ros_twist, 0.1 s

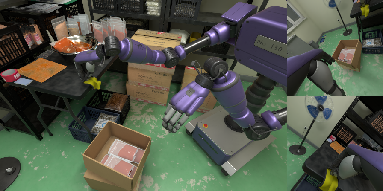R 1126 -631 779, 17 -19 -97, 68 -69 25, 0, tips 25 72 218, 39 93 221, 7 92 220, -22 88 213, -48 92 192. L 737 -79 726, -11 0 -99, -99 0 11, 168, tips 26 19 216, 37 -182 218, 7 -183 219, -22 -184 213, -49 -181 180. Camera 1219 294 1402, -39 -63 -68, -86 50 3

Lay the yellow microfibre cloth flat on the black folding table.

right_twist: {linear: {x: 0.080, y: -0.056, z: -0.014}, angular: {x: 0.00, y: 0.00, z: 0.00}}
right_gripper: {position: 0.000}
right_thumb: {thumb_x: 0.000, thumb_y: 0.000, thumb_z: 0.000}
right_index: {index_x: 0.000, index_y: 0.000, index_z: 0.000}
right_middle: {middle_x: 0.000, middle_y: 0.000, middle_z: 0.000}
right_ring: {ring_x: 0.000, ring_y: 0.000, ring_z: 0.000}
right_little: {little_x: 0.000, little_y: 0.000, little_z: 0.000}
left_twist: {linear: {x: 0.000, y: 0.000, z: 0.000}, angular: {x: 0.00, y: 0.00, z: 0.00}}
left_gripper: {position: 0.168}
left_thumb: {thumb_x: 0.000, thumb_y: 0.000, thumb_z: 0.000}
left_index: {index_x: 0.000, index_y: 0.000, index_z: 0.000}
left_middle: {middle_x: 0.000, middle_y: 0.000, middle_z: 0.000}
left_ring: {ring_x: 0.000, ring_y: 0.000, ring_z: 0.000}
left_little: {little_x: 0.000, little_y: 0.000, little_z: 0.000}
